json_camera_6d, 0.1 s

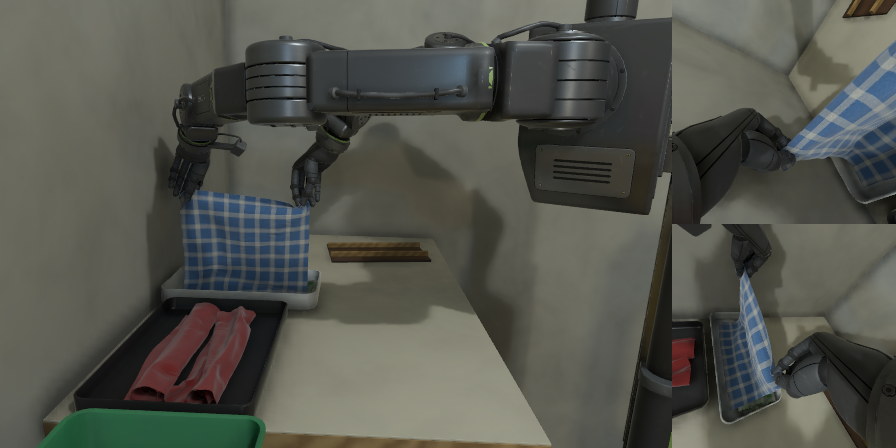R -61 -43 931, -9 100 0, -64 -6 76, 0, tips 15 40 102, 19 47 105, 3 43 103, -11 42 102, -23 44 92. L -283 -54 934, -36 92 18, 12 24 -96, 0, tips 13 -35 105, 20 -42 106, 2 -42 106, -10 -38 103, -23 -40 92. Base. Camera 373, 2 -97 -24
{"right": {"position": [-0.061, -0.043, 0.931], "rotation": [-0.761, -0.073, -0.645, -0.642, -0.058, 0.764], "gripper": 0.000, "thumb": [0.015, 0.040, 0.102], "index": [0.019, 0.047, 0.105], "middle": [0.003, 0.043, 0.103], "ring": [-0.011, 0.042, 0.102], "little": [-0.023, 0.044, 0.092]}, "left": {"position": [-0.283, -0.054, 0.934], "rotation": [0.925, 0.327, 0.192, 0.117, 0.236, -0.965], "gripper": 0.000, "thumb": [0.013, -0.035, 0.105], "index": [0.020, -0.042, 0.106], "middle": [0.002, -0.042, 0.106], "ring": [-0.010, -0.038, 0.103], "little": [-0.023, -0.040, 0.092]}, "base": [0.000, 0.000, 0.000]}

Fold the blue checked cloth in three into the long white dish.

{"right": {"position": [-0.061, -0.037, 0.940], "rotation": [-0.761, -0.073, -0.645, -0.642, -0.058, 0.764], "gripper": 0.000, "thumb": [0.015, 0.051, 0.096], "index": [0.017, 0.037, 0.101], "middle": [0.003, 0.043, 0.103], "ring": [-0.011, 0.042, 0.102], "little": [-0.023, 0.044, 0.092]}, "left": {"position": [-0.283, -0.047, 0.943], "rotation": [0.925, 0.328, 0.192, 0.117, 0.237, -0.965], "gripper": 0.000, "thumb": [0.015, -0.058, 0.095], "index": [0.016, -0.029, 0.100], "middle": [0.004, -0.033, 0.102], "ring": [-0.010, -0.039, 0.103], "little": [-0.023, -0.040, 0.092]}, "base": [0.000, 0.000, 0.000]}
